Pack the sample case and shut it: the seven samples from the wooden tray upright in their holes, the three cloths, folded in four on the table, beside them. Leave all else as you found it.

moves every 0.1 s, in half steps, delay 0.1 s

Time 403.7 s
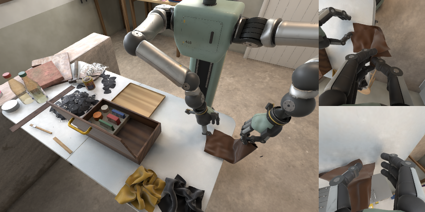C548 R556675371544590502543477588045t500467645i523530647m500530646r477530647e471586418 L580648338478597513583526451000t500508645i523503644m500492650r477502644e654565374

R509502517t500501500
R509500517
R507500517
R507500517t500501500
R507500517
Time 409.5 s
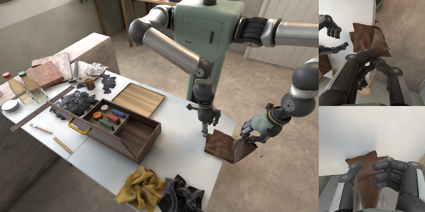C548 R550666362523597487552499585028t500466652i523511608m500511609r477511608e479573417 L580648338478597513583526451000t500508645i523503644m500492650r477502644e654565374

R505502510496500499500t500486499
R511504520494502498500t500486499
R514506529490502497500t500486498
R517508534489502497500t500486498
R517516532487502494500t500487497
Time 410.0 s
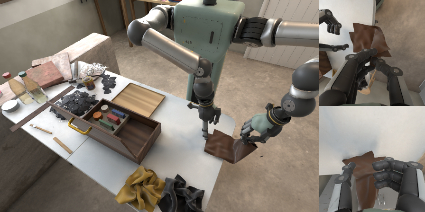C548 R552668365524596483553502585047t500447652i523511608m500511609r477511608e477574418 L580648337478597513583526451000t500508645i523503644m500492650r477502644e654565374

R513524525487504494500t500489497
R507526517489504497500t500492497
R504520507492502498500t500493498
R501510502t500494498
Rt500495498
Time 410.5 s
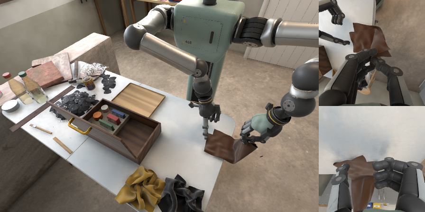C548 R556673370527592473555508583061t500432648i523511608m500511609r477511608e473579418 L580648337478597513583526451000t500508645i523503644m500492650r477502644e654565374

Rt500495498
Rt500495498
R499498504t500495498
R502500507t500495498
R507500512t500496498
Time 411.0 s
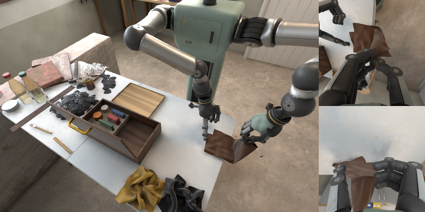C548 R556674370527592473555508583069t500425645i523511608m500511609r477511608e473580418 L580648338478597513583526451000t500508645i523503644m500492650r477502644e654565374

R511500518
R515502521e514496496
R518502522e514496496
R518504522
R516508522
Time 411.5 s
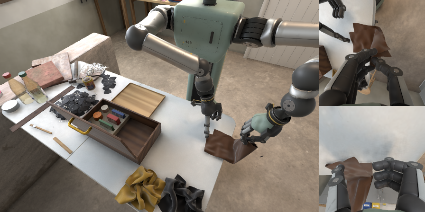C548 R559675375527592473555508583072t500422644i523511608m500511609r477511608e475579417 L580648338478597513583526451000t500508645i523503644m500492650r477502644e654565374

R511512518
R507512512
R502512507
R499510502
R499506502
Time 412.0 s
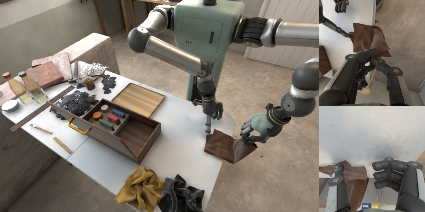C548 R562678378527592473555508583072t500421644i523511608m500511609r477511608e476582417 L580648337478597513583526451000t500508645i523503644m500492650r477502644e654565374

R499504502
hold
hold
hold
R501502502
R501504502
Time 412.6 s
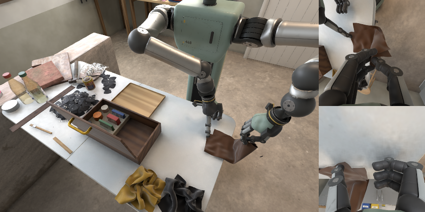C548 R562679378527592473555508583073t500421644i523511608m500511609r477511608e477582416 L580648338478597513583526451000t500508645i523503644m500492650r477502644e654565374

R503504505
R504502507
R505502512
R506500514
R506500514
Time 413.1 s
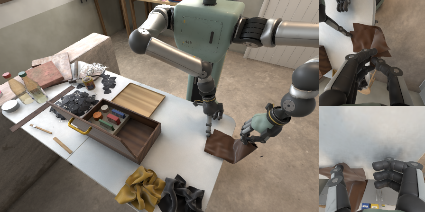C548 R563680379527592472555509583074t500419643i523511608m500511609r477511608e477583416 L580648337478597513583526451000t500508645i523503644m500492650r477502644e654565374

R506500514
R506500514
R508500515
R507500512
R503500509
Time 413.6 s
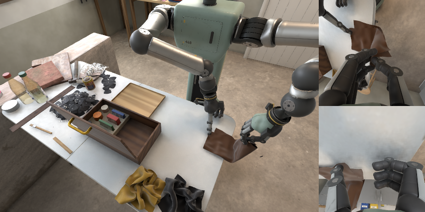C548 R565680382527592472555509583074t500419643i523511608m500511609r477511608e478583416 L580648338478597513583526451000t500508645i523503644m500492650r477502644e654565374

R502500507
hold
hold
hold
R499490502504504501500
R499478502506508502500
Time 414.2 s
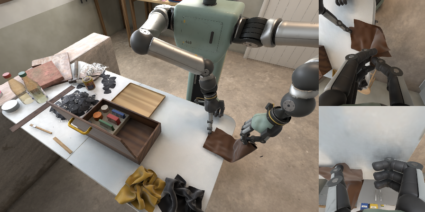C548 R565680383527592472555509583074t500419643i523511608m500511609r477511608e479583416 L580648338478597513583526451000t500508645i523503644m500492650r477502644e654565374

R499466498508510502500
R494458492510512503500
R488458486510514503500
R481466480511516503500
R477470474511516503500
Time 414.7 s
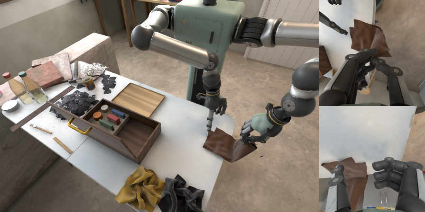C548 R564672381522595477563505578073t500421643i523511608m500511609r477511608e481578416 L580648338478597513583526451000t500508645i523503644m500492650r477502644e654565374

R479472473510514503500
R482478478508512502500
R486484485505508504500
hold
R498496499500502500500
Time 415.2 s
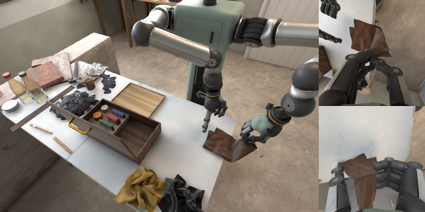C548 R559665374516597482572501570073t500421643i523511608m500511609r477511608e482574416 L580648337478597513583526451000t500508645i523503644m500492650r477502644e654565374

hold
R499498502500500500500
hold
Ri500500501r500500501
Ri500506514m500503511r500506513
Rt500502501i500533533m500520531r500533533
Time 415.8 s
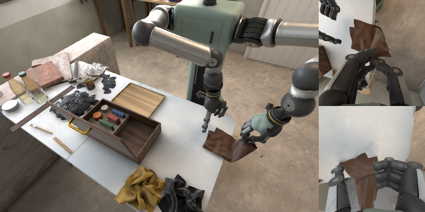C548 R558665374516597483572501569073t500421643i523511609m500511609r477511609e482574416 L580648337478597513583526451000t500508645i523503644m500492650r477502644e654565374

Rt500503501i500568531m500546537r500565532
Ri500577511m500555525r500577511
Rt500502501i500561490m500540509r500558492
Ri500531485m500521500
Rm500509499r500510493
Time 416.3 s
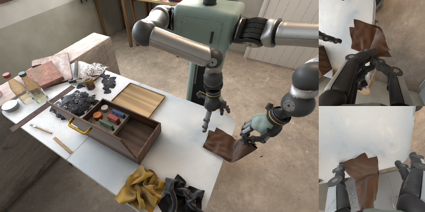C548 R558665374516597483572501569126t500423645i523595635m500567648r477593637e482574416 L580648337478597513583526451000t500508645i523503644m500492650r477502644e654565374

Ri500504496r500507494
Rt500502500m500499499
R499500502500502500500t500505500m500494500r500504497
R500500500502502501500t500509500m500491500
R502500499504504501500t500510500m500490500
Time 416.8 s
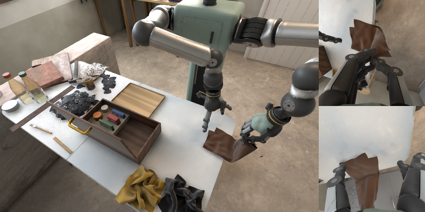C548 R558665374516597483573500569124t500428645i523598633m500569647r477602629e482574416 L580648338478597513583526451000t500508645i523503644m500492650r477502644e654565374

R503500497504506501500t500510500m500490500
R501500496502506501500t500509500m500490500
R501500496503506503500t500507499m500489499e518496497
R501502496503506503500t500506499m500489499
R503502497504504501500t500506500m500489500
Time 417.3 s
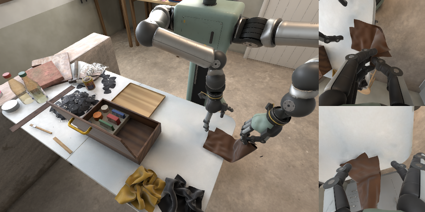C548 R559666372513598486576499565094t500441645i523598633m500553647r477602629e486574415 L580648337478597513583526451000t500508645i523503644m500492650r477502644e654565374

R501502496504504501500t500507500m500490500
R501500496504506501500t500508500m500489500
R501500496504506501500t500509500m500488500
R501502496504506501500t500510500m500488500
R502502499504506501500t500509500m500488500
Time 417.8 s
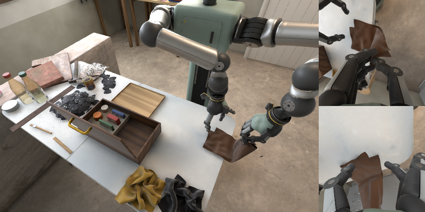C548 R560666371511599489579498561069t500450645i523598633m500537646r477602629e490575415 L580648338478597513583526451000t500508645i523503644m500492650r477502644e654565374

R502502499504506501500t500509500m500489500
R501502496501506502500t500509500m500495500
R501502496501506502500t500509500m500496500
R502502499504504501500t500510500
R501504498504504501500t500512500
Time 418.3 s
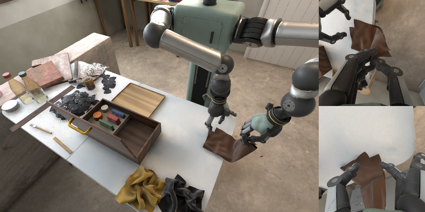C548 R560668369509599491583497556045t500462645i523598633m500525646r477602629e493575414 L580648338478597513583526451000t500508645i523503644m500492650r477502644e654565374

R500504500504506501500t500502499m500497499
R500504500504506501500t500504499i500503498m500492498r500498502
R500504500504506501500t500503499i500504496m500500501r500501500
R500506500504506501500t500505500m500502501
R499506502504506501500
